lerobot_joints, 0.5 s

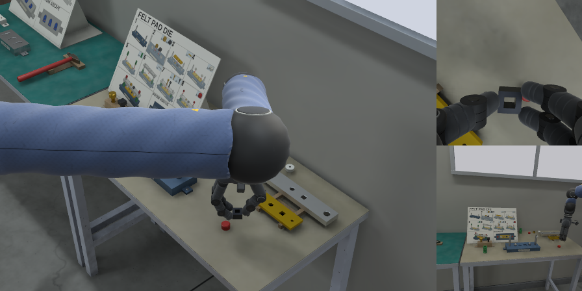R joints 94 71 -117 101 -67 -3 5, 645 -594 84, 0 0 -100, -41 91 0, 21, tips 0 -22 177, 15 22 178, -15 22 179. Torso joints 810. Base. Camera -422 -1036 1221, 71 33 -63, 42 -91 0
{"j1.pos": 94.2, "j2.pos": 70.9, "j3.pos": -117.0, "j4.pos": 100.7, "j5.pos": -67.0, "j6.pos": -3.4, "j7.pos": 4.6, "grip.pos": 14, "thumb_x.pos": 0.0, "thumb_y.pos": -21.8, "thumb_z.pos": 176.7, "index_x.pos": 15.2, "index_y.pos": 21.9, "index_z.pos": 178.0, "middle_x.pos": -15.2, "middle_y.pos": 21.6, "middle_z.pos": 178.5, "t1.pos": 810.2, "forward.pos": 0.0, "left.pos": 0.0, "turn_left.pos": 0.0}

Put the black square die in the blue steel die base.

{"j1.pos": 96.8, "j2.pos": 63.2, "j3.pos": -116.2, "j4.pos": 106.8, "j5.pos": -70.0, "j6.pos": -3.0, "j7.pos": 5.0, "grip.pos": 4, "thumb_x.pos": 0.0, "thumb_y.pos": -12.6, "thumb_z.pos": 173.4, "index_x.pos": 15.2, "index_y.pos": 15.4, "index_z.pos": 175.9, "middle_x.pos": -15.2, "middle_y.pos": 14.1, "middle_z.pos": 176.1, "t1.pos": 809.4, "forward.pos": 0.0, "left.pos": 0.0, "turn_left.pos": 0.0}
